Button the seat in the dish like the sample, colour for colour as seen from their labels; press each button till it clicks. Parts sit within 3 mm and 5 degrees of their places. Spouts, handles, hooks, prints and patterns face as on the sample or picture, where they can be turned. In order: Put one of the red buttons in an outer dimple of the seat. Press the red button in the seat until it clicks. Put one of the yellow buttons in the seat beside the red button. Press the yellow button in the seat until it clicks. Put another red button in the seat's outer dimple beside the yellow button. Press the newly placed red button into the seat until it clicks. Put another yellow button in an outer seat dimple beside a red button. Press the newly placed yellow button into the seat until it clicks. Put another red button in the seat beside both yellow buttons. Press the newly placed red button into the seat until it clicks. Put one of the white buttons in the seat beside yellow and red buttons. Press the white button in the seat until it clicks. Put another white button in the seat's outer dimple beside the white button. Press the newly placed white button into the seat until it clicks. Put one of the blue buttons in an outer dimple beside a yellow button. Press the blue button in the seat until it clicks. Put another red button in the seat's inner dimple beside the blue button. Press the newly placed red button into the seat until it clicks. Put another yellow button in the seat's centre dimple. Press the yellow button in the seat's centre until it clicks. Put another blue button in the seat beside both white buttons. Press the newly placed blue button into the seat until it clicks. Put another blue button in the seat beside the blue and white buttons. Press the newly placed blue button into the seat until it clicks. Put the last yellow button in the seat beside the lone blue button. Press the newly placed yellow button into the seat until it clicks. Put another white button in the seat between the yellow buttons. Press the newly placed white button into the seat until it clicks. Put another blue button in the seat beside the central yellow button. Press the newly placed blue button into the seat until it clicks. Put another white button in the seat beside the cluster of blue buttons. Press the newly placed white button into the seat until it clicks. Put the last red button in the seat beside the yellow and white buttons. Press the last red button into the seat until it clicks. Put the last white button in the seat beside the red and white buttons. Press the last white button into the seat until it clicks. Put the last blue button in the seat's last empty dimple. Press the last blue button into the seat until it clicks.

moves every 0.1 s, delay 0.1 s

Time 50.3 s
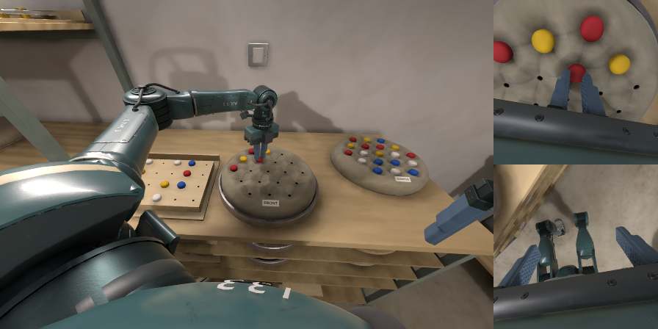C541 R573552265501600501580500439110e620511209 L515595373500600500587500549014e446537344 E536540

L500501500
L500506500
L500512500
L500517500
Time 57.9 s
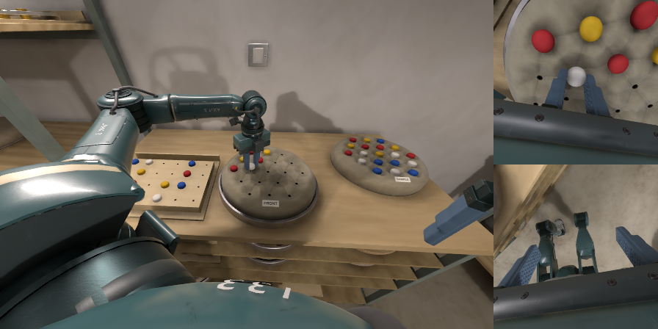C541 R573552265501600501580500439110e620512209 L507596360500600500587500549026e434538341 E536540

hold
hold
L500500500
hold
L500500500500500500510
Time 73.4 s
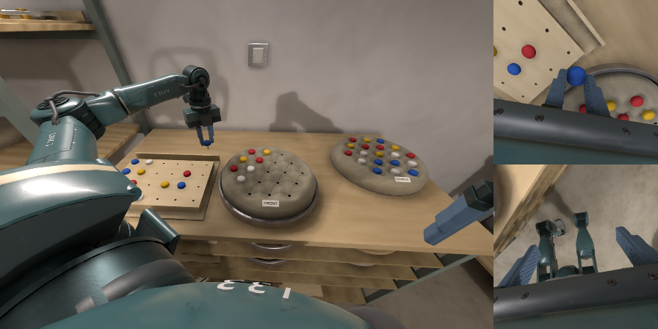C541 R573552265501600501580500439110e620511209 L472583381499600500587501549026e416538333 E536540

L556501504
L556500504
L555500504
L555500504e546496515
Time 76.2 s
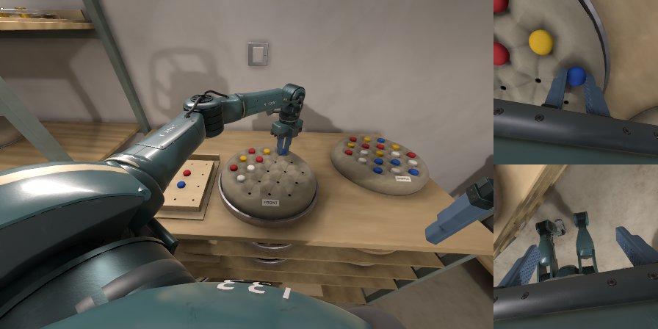C541 R573551265501600501580500439110e620511209 L540597384500600500587500549026e477541343 E536540

L500500500
hold
L500499500
L500496500
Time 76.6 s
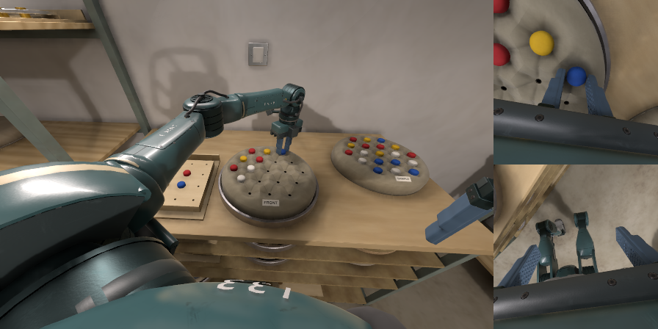C541 R573551265501600501580500439110e620511209 L540597385500600500587500549031e477541343 E536540

L500493500
L500494500
hold
hold
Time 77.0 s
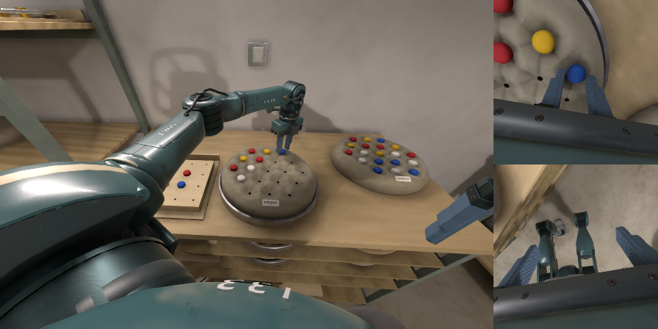C541 R573551265501600501580500439110e620511209 L539594385500600500587500549031e477540343 E536540

L501500500500500500483
hold
L500500500
hold
L500501500
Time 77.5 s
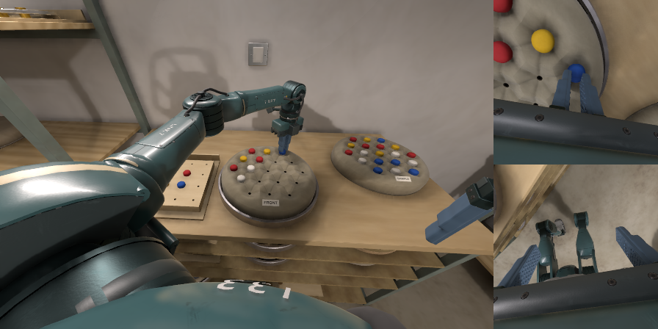C541 R573551265501600501580500439110e620511209 L540594385500600500587500549014e477540343 E536540

L500508500
L500515500
L499521500
L499528500
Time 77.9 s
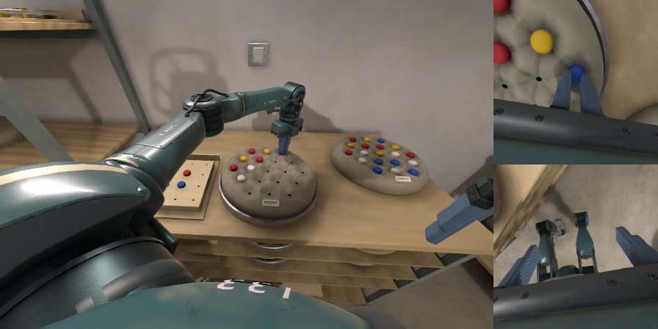C541 R573551266501600501580500439110e620511210 L540595385501600501587499549013e477541343 E536540

L499529500
hold
hold
hold
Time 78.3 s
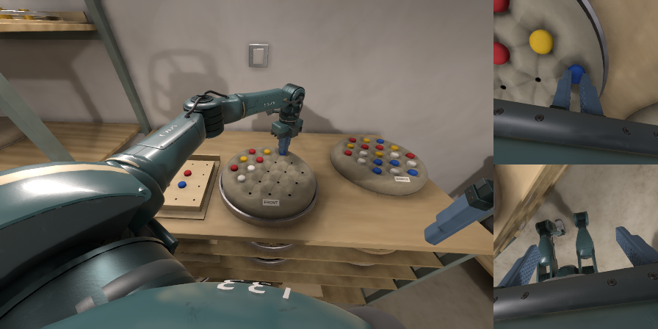C541 R574552266501600501580500439110e621511210 L540596386501600502587498549013e478541344 E536540

L499512500
L496497499498500501528
L483488496
L466483492500500500500
L453488489
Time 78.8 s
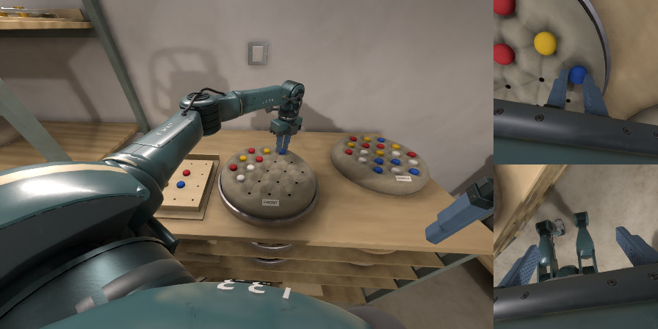C541 R573551265500600500580500439110e620511209 L535592383500600500587500549031e468538344 E536540

L447496488
L445500488
L444501487
L443501487
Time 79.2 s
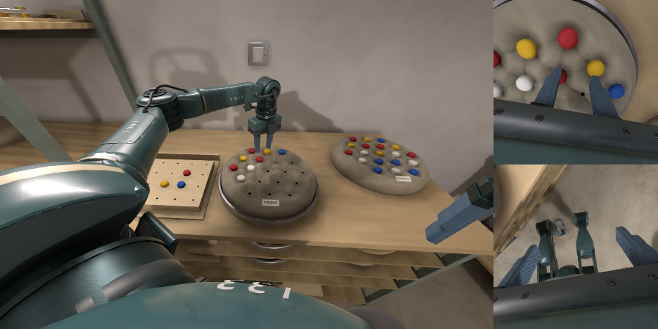C541 R573551265500600501580500439110e620511209 L513591379500600501587499549041e443539344 E536540

L443501487
L444501487e450498480
L444501487
L444501487
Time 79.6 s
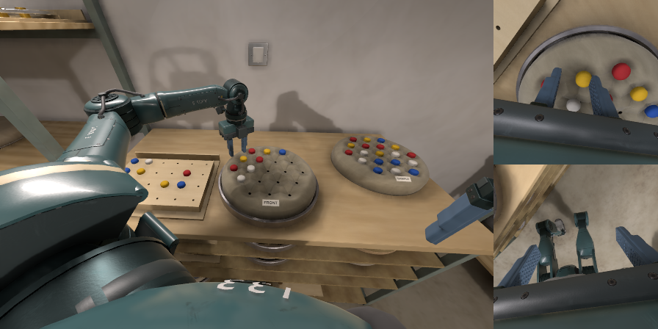C541 R573552265501600501580500439110e620511209 L489592374500600501587499549041e420539335 E536540

L444502487
L445501487
L445502487
L445508487
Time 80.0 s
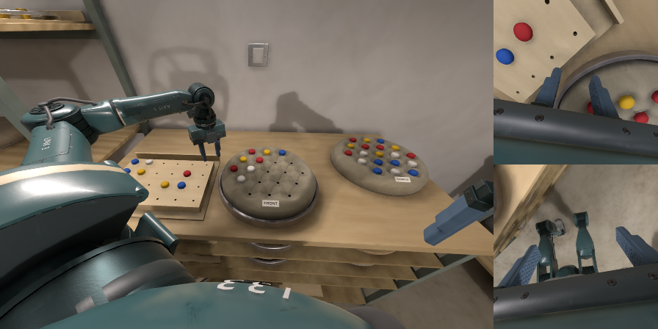C541 R573552265500600500580500439110e620512209 L465592369500600501587500549041e402540322 E536540

L449515488
L466523492
L483526496
L495518499
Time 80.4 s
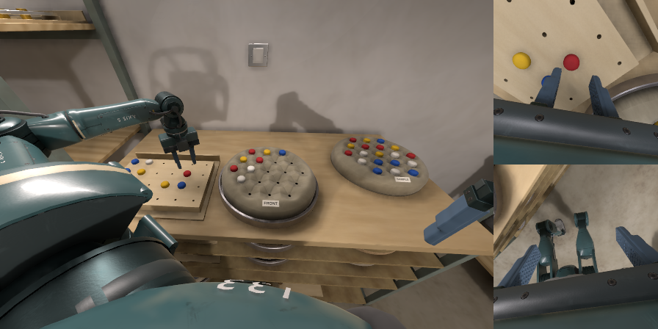C541 R573552265501600501580500439110e620512209 L447600365500600500587500549041e394540312 E536540

hold
L500500500
hold
L500501500500500500497
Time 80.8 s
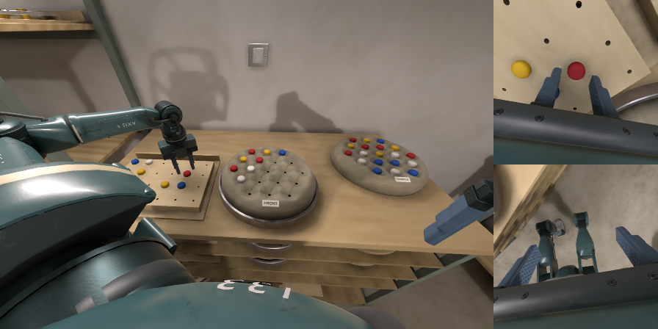C541 R573552265501600501580500439110e620511209 L446603365500600500587500549041e394540311 E536540

L500507500
L500513500
L501512500
L500507500500500500461
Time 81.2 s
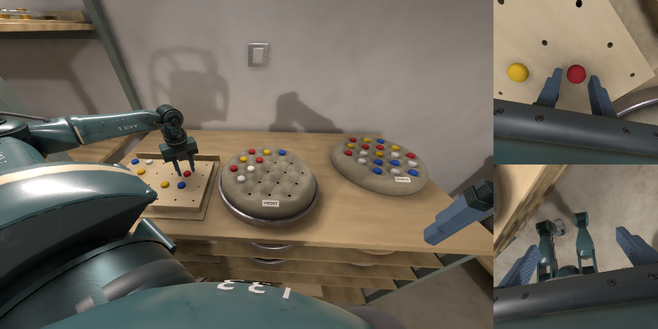C541 R573552265501600501580500439110e620511209 L446607365500600500587500549038e394540312 E536540

hold
L500500500
hold
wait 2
L500498500
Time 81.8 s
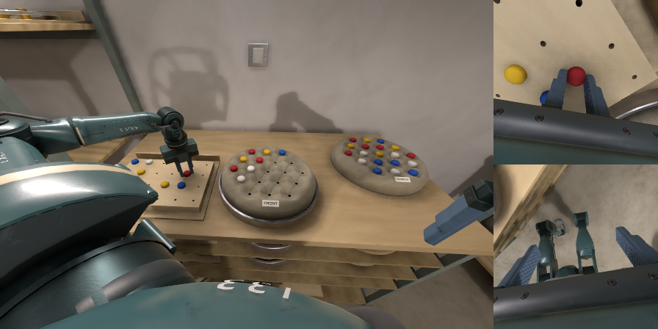C541 R573552265501600501580500439110e620511209 L447607365500600500587500549026e394540312 E536540

L500493500
L500486500
L500478500
L501471500
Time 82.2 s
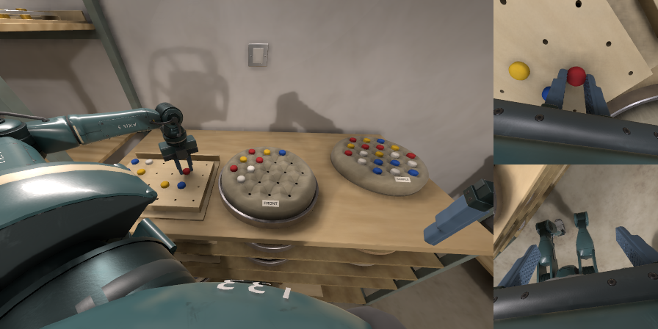C541 R573552265501600501580500439110e620511209 L446602365500600500587500549026e394540311 E536540

L507463501
L515459502
L529466503
L541478505
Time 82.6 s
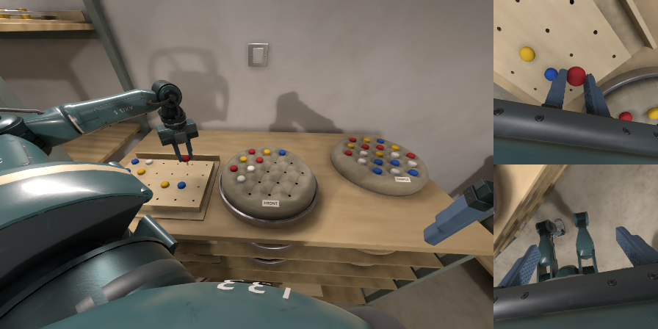C541 R573552265501600501580500439110e620512209 L453586365500600500587500549026e397540316 E536540

L549489505
Re500500500 L551496506e531496531
L551500506
L551500506
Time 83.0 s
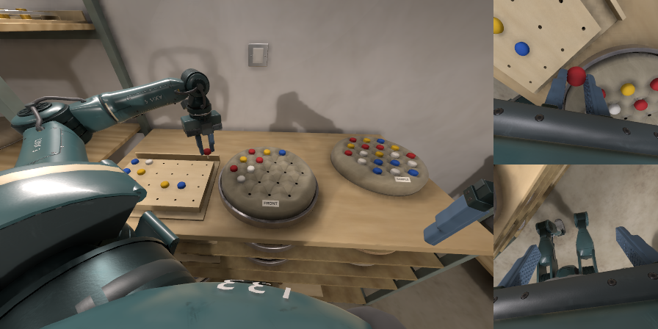C541 R573552265501600501580500439110e620511209 L474583367500600500587500549026e410538329 E536540

L553501505
L552501505
L551501505
L551500506
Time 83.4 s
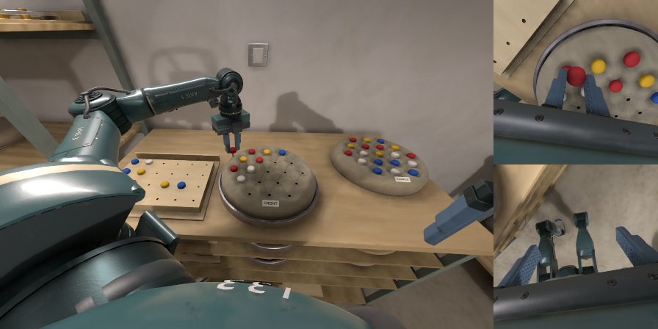C541 R573552265501600501580500439110e620511209 L496583369500600500587500549026e428538339 E536540

L551500506
L551500505e546494512
L551500505
L548500505
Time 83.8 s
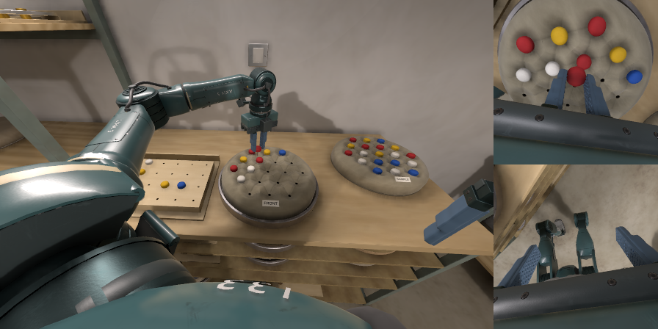C541 R573552265501600501580500439110e620511209 L518583371500600500587501549026e448536344 E536540

L539505504
L528507503
L514505502
L504502501
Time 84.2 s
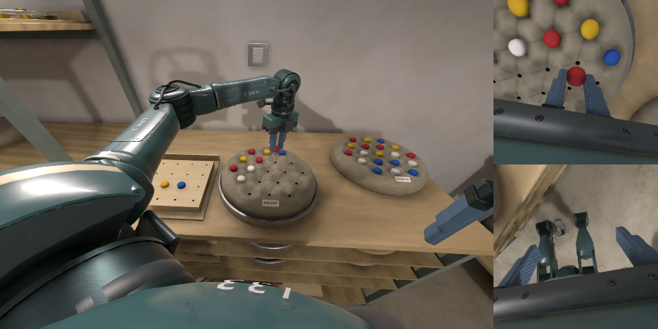C541 R573552265501600501580500439110e620511209 L531585372500600500587500549026e461536345 E536540

hold
hold
L500507499
L500514498
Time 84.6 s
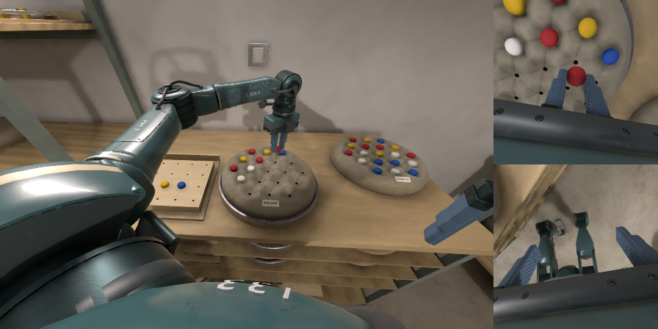C541 R573552265501600501580500439110e620511209 L531586372500600500587500549026e461537345 E536540

L500518499
L500517500
L500515500
L500513500
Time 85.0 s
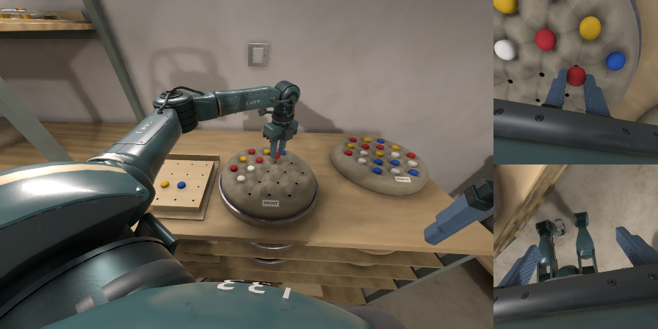C541 R573552265501600501580500439110e620511209 L531593372500600500587500549026e461540345 E536540

L500512500
L500510500
hold
hold
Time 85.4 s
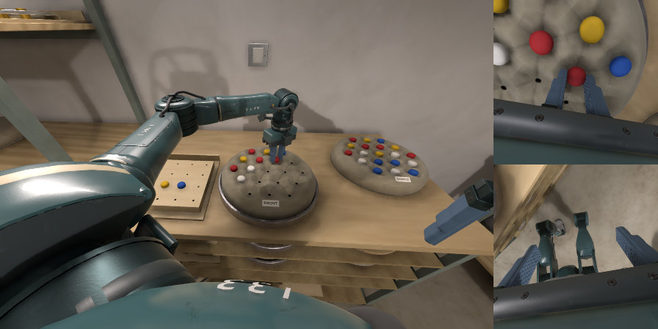C541 R573552265501600501580500439110e620511209 L531597372500600500587500549026e460542345 E536540

L500500500
hold
L500500500500500500510
L500500500500500500505
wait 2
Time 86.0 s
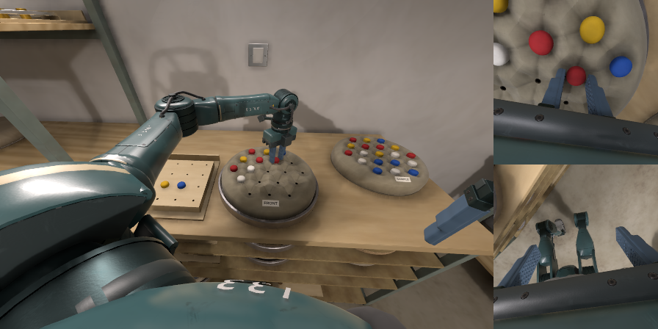C541 R573552265501600501580500439110e620511209 L531597372500600500587500549031e460542345 E536540

hold
L500496500
L500493500
L500494500
hold
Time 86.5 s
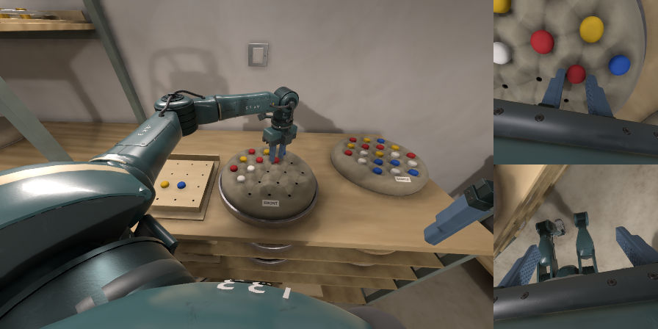C541 R573552265501600501580500439110e620511209 L531595372500600500587500549031e460541345 E536540

hold
L500499500500500500483
hold
L500500500
hold
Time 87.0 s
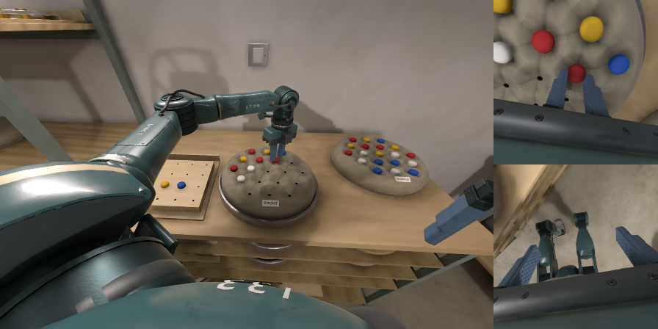C541 R573552265501600501580500439110e620511209 L531595372500600500587500549015e460541345 E536540

hold
hold
L500504500
L500510500
L500515500
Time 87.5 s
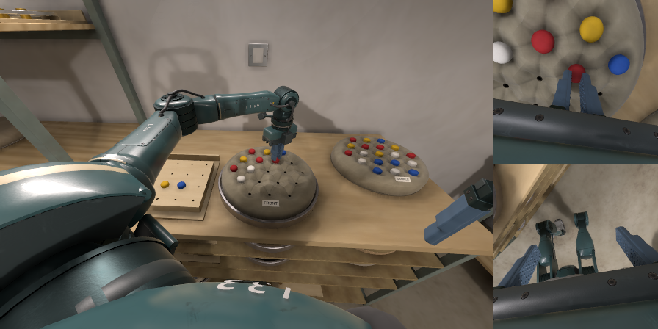C541 R573552265501600501580500439110e620511209 L531596372500600500587500549014e460541345 E536540

L500522500
L499525500
L499525500
hold
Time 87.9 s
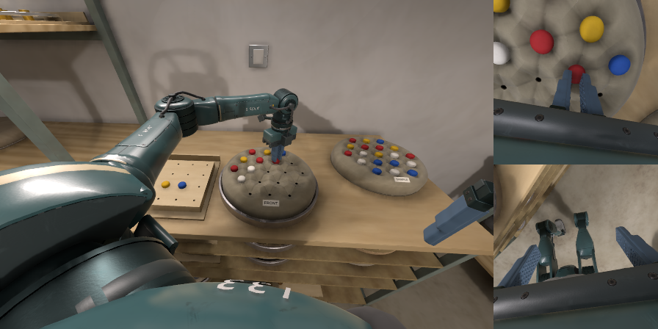C541 R574552266501600501580500439110e621512210 L532596373501600501587498549013e461542346 E536540

hold
L499510500
L497496500498500501528
L484488497499500501500
L468483493
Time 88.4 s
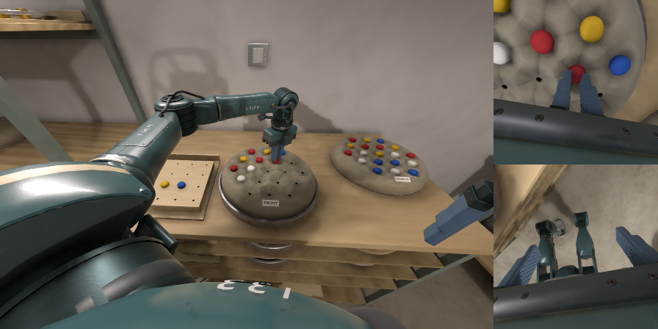C541 R573552265500600500580500439110e620511208 L530595371500600500587500549019e457540345 E536540

L456488489
L449497488
L447501488
L446501488
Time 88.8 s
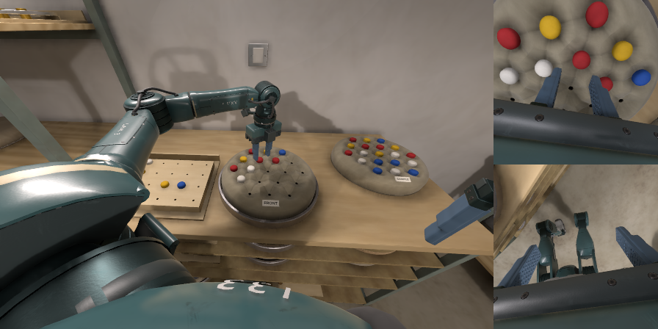C541 R573552265500600501580500439110e620511209 L511591367500600501587500549041e437540342 E536540

L446501488
L447501488
L447501488
L446501487
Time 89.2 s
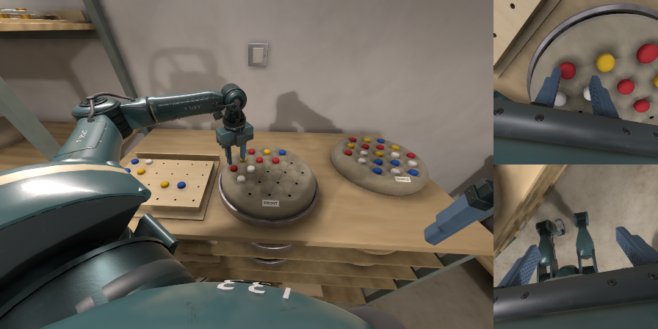C541 R573552265500600501580500439110e620511209 L488592363500600501587499549041e416540333 E536540

L446501487
L447501488
L447501488
L447501488
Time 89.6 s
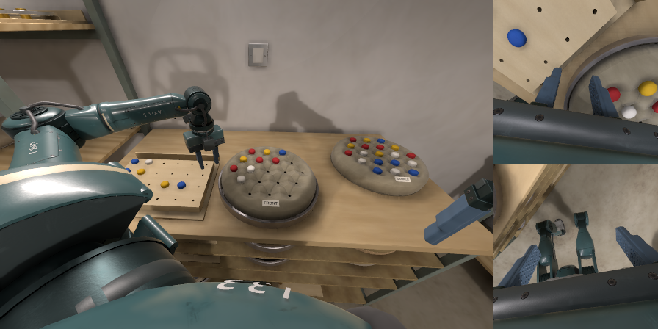C541 R573552265500600501580500439110e620511209 L465592358500600501587500549041e398540317 E536540

L446501488
L446503488e474502457
L448509488e479503458
L452515489e483502462
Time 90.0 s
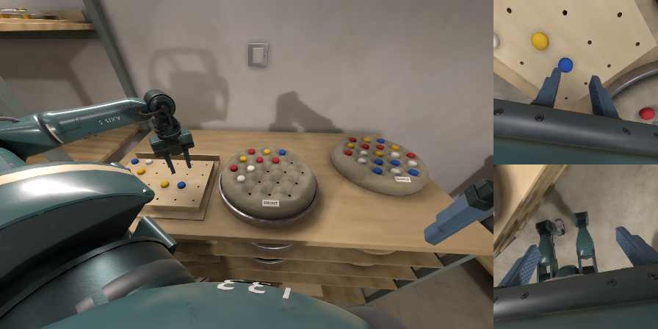C541 R573552265500600501580500439110e620511209 L442593353500600501587500549041e387540299 E536540

L468522493e490499475
L485524497e496499491
L495516499
hold
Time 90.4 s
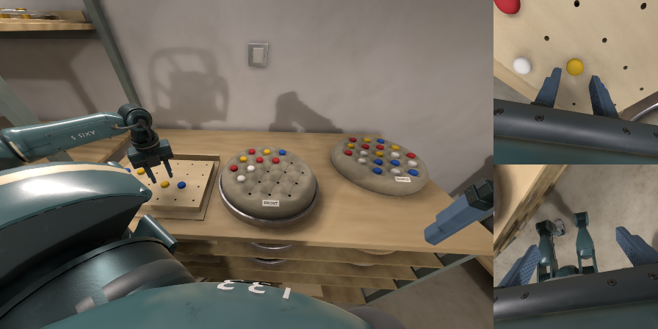C541 R573552265501600501580500439110e620511209 L430602351500600500587500549041e384540292 E536540

L500501500500500500500
hold
L500501500500500500497
L500507500
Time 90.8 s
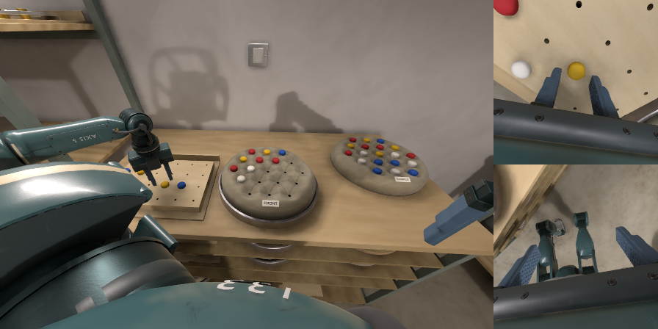C541 R573552265501600501580500439110e620511209 L430603351500600500587500549041e384540292 E536540

L501513500
L501513501
L500507500500500500461
L500502500
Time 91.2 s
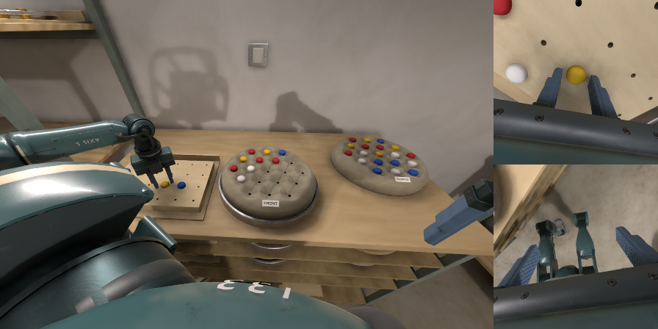C541 R573552265501600501580500439110e620511209 L431607351500600500587500549034e384540293 E536540

hold
hold
L500499500
hold
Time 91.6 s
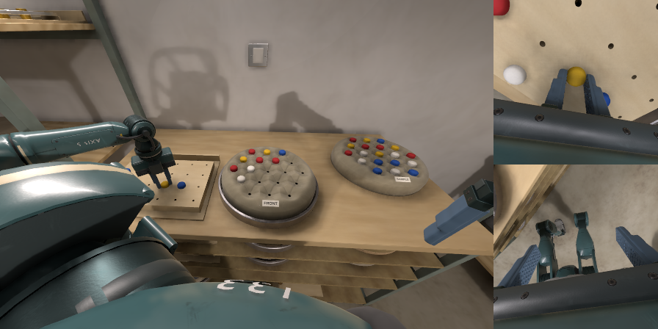C541 R573552265501600501580500439110e620511209 L431607351500600500587500549026e384540293 E536540

L500499500
L500494500
L500486500
L501477500
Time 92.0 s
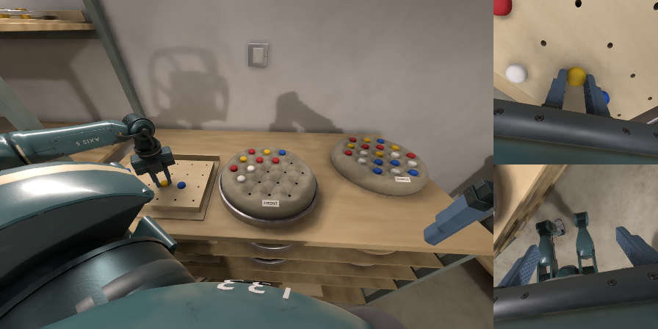C541 R573552265501600501580500439110e620511209 L431604351500600500587500549026e384540292 E536540

L502470500
L508462501e502504505
L517458502e504505514
L533466504
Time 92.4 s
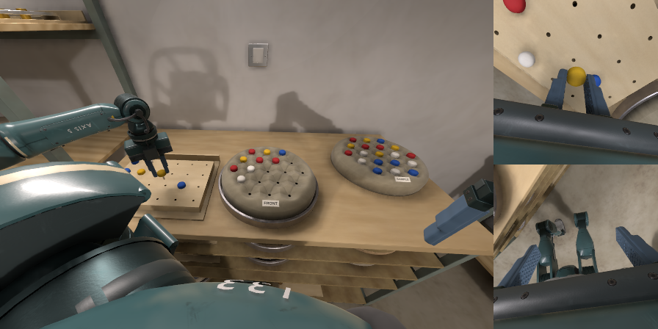C541 R573552265501600501580500439110e620511209 L434589351500600501587500549026e385541294 E536540

L546480505499500500500
L553491506
L555498506
L556500506
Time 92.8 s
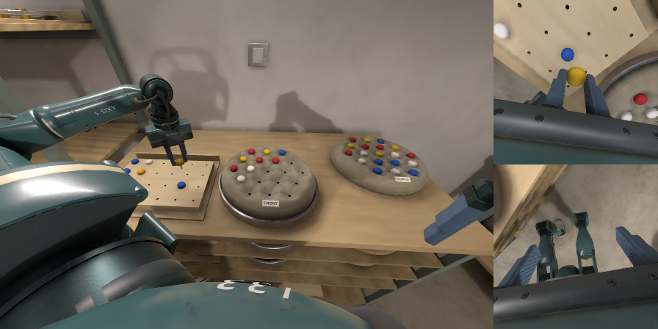C541 R573552265501600501580500439110e620511209 L455583353499600500587501549026e394540311 E536540

L556501507
L555501507
L555500506
L556500506
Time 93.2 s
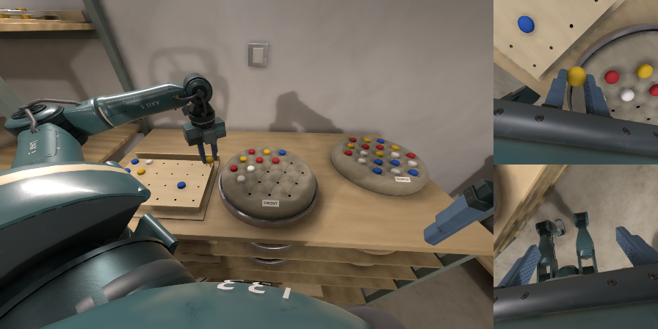C541 R573552265501600501580500439110e620511209 L479583355500600499587501549026e410540328 E536540

L555500506e544497529
L555500506e546495526
L554500506
L555501506
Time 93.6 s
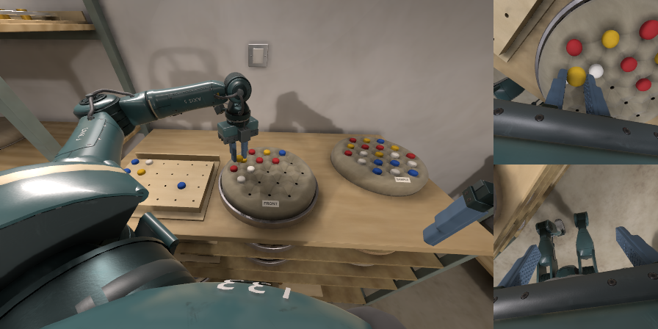C541 R573552265501600500580500439110e620512209 L502584357500600499587501549026e430538340 E536540

L553501506
L544504505
L531506503
L516505502
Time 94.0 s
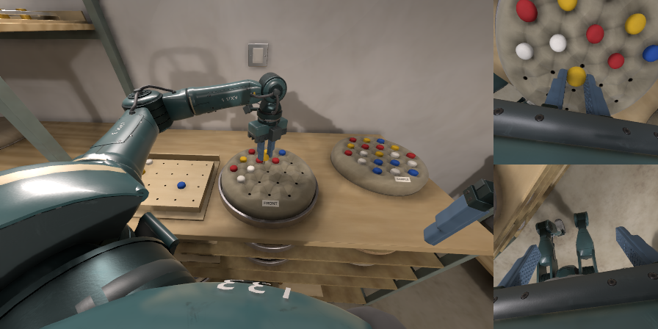C541 R573552265501600501580500439110e620511209 L521585359500600499587501549026e448539344 E536540

hold
hold
hold
L499507499
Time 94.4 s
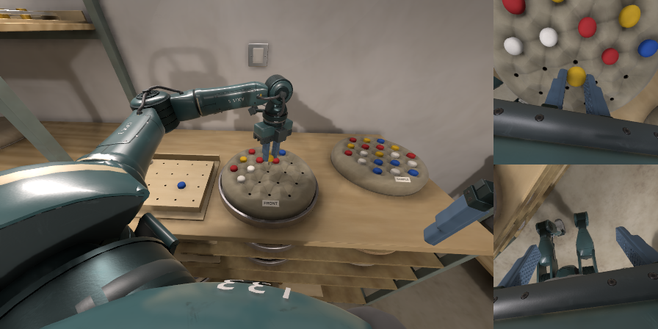C541 R573552265501600501580500439110e620511209 L522585359500600500587500549026e449539345 E536540

L499514498
L499517498
L500517499
L500515500
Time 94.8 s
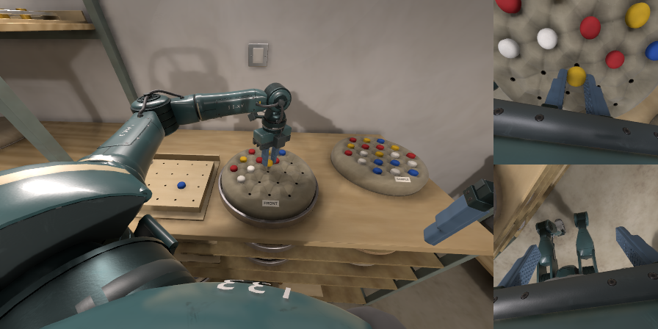C541 R573552265501600501580500439110e620512209 L522592359500600499587500549026e448542345 E536540

L500513500
L500511500501500500500
L500510500
L500506500
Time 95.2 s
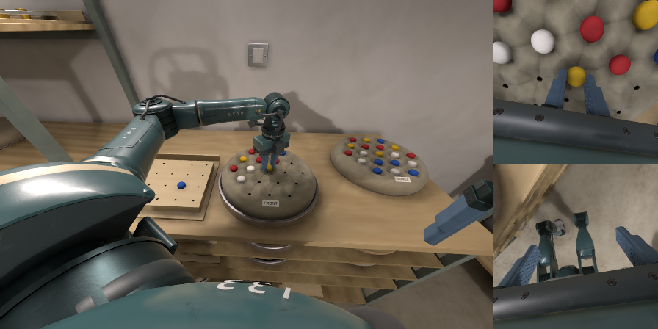C541 R573552265501600501580500439110e620512209 L522597359500600500587500549026e448544344 E536540

L500502500
hold
hold
L500500500500500500510
L500500500500500500505
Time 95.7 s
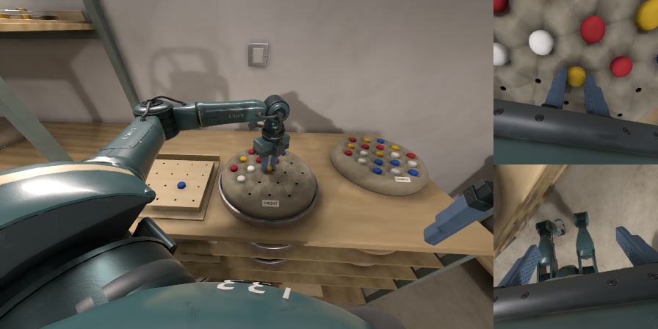C541 R573552265501600501580500439110e620512209 L522597359500600500587500549027e448544344 E536540

hold
hold
L499498500
L499494500
L500493500
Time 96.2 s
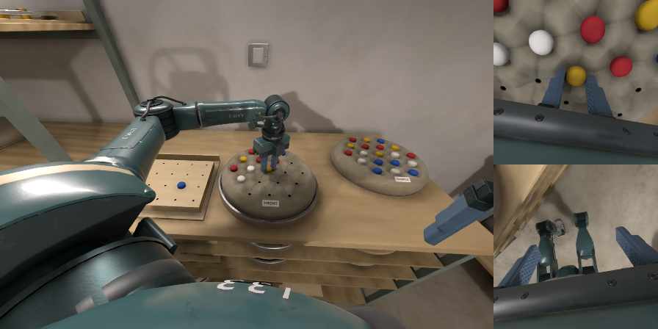C541 R573552265501600501580500439110e620511209 L522597359500600500587500549031e448543344 E536540

hold
L501499500
L500499500500500500483
hold
